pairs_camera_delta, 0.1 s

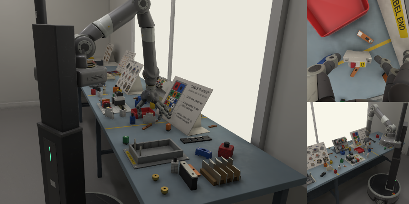R -23 89 1638, -3 96 29, 99 7 -13, 101, tips 0 -63 176, 30 125 157, 0 61 178, -30 125 157. Base. Camera 608, 3 -96 -29

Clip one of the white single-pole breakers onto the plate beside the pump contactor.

position x=+0 y=+0 z=+0 rotation rx=+0.0 ry=+0.0 rz=-0.1 grip=-4 thumb thumb_x=+0 thumb_y=+5 thumb_z=+0 index index_x=+0 index_y=+0 index_z=+0 middle middle_x=+0 middle_y=-4 middle_z=+0 ring ring_x=+0 ring_y=+0 ring_z=+0 | base forward=+0 left=+0 turn_left=+0.0
